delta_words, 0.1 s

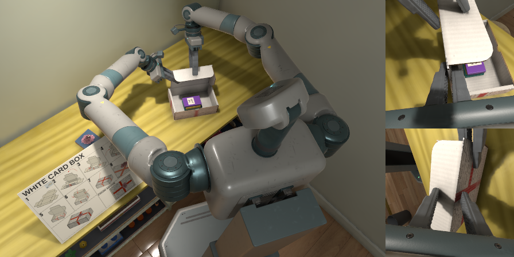R 102 1161 979, 10 89 -44, -20 45 87, 44. L 30 1228 972, 70 70 14, 21 -1 -98, 8. Base. Camera 1367, 7 86 50, 100 -8 0

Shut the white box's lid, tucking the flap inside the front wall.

R right 1 down 4 tipaway 1 ccw 1 tipleft 1 close 1 L left 2 up 1 away 2 tipaway 2 ccw 1 open 28 B500500500
